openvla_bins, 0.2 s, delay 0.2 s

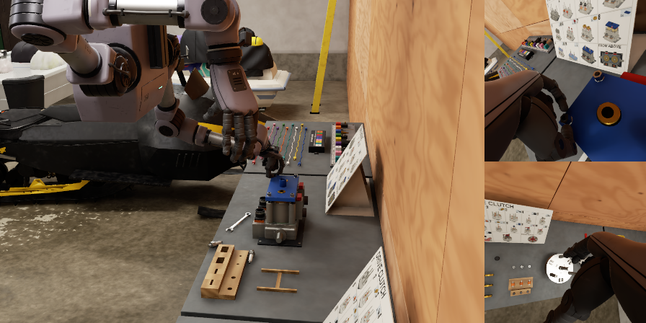R -29 -51 1051, -33 75 57, 62 63 -46, 96, tips 15 -12 123, 26 105 124, 5 106 125, -16 106 122, -40 102 103. L 126 60 2161, 3 94 33, -54 29 -79, 10, tips 16 -29 108, 22 -64 109, 5 -43 74, -11 -40 66, -27 -37 59. Base. Camera 1753, -2 -94 -33

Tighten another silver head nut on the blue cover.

128 128 128 128 128 128 255 128 128 128 128 128 128 128 128 128 128 128 128 128 128 128 127 128 128 129 97 118 8 128 128 128 128 129 128 128 128 128 128 128 128 128 128 128 128 128 128
